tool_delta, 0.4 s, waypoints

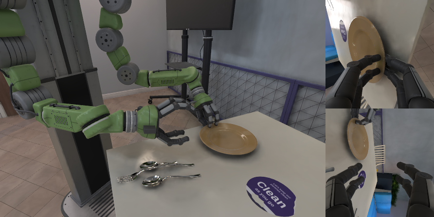R 59 260 449, 95 18 25, 18 -98 5, 79, tips 19 -48 146, 18 47 146, -18 47 146, -18 -48 147. L 205 403 663, 30 72 -62, -32 69 65, 2, tips 18 13 148, 18 -5 144, -18 -5 144, -18 11 148. Camera 428, -2 43 90, 100 4 0

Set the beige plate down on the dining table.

R500500500500500500501t500500500i500500500m500500500r500500500 L501503501497500500510t500506499i500492500m500492500r500508499
